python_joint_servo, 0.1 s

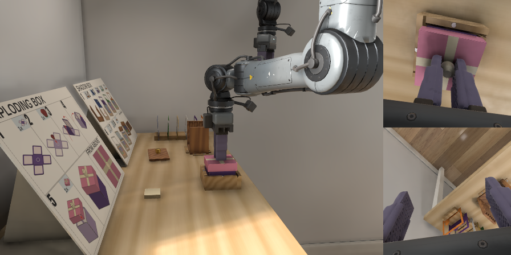R joints -42 123 9 129 -46 -2 143, 328 -375 1069, 0 0 -100, 0 100 0, 94. L joints -5 2 -41 94 36 -89 41, 324 43 843, -1 -1 -100, -58 82 0, 17. Torso joints 669. Base. Camera 3 779 1090, 48 -85 -21, -87 -49 0
right.servo_j([-0.731, 2.147, 0.162, 2.253, -0.810, -0.038, 2.503])
right.gripper.move(0.094)
left.servo_j([-0.082, 0.040, -0.720, 1.638, 0.620, -1.545, 0.714])
left.gripper.move(0.017)
torso.move(0.669)
base.move(0.000, 0.000, 0.000)

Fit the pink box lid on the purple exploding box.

left.servo_j([-0.086, 0.041, -0.718, 1.638, 0.620, -1.542, 0.713])
left.gripper.move(0.030)
